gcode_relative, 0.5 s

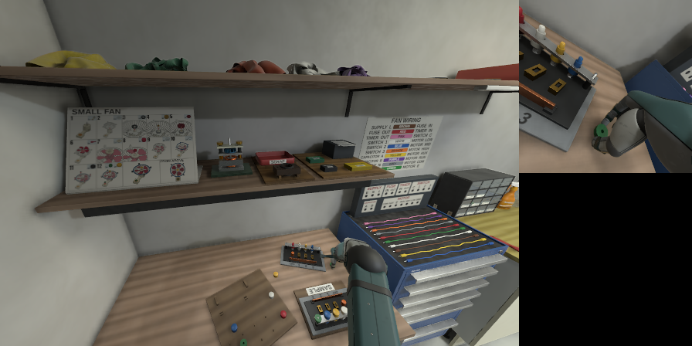R 718 -272 17, 0 0 -100, 92 -40 0, 13, tips 15 28 124, 15 68 125, 7 44 74. Base. Camera 33 169 872, 92 -4 -39, -4 -100 0

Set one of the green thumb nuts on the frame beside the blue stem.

G91 G1 X0.1 Y0.0 Z14.8 A0.0 B0.0 C0.0 S0.0
M100 (thumb) -0.1 5.4 -1.3
M100 (index) 0.1 -6.0 -2.2
M100 (middle) 0.1 0.1 -5.3
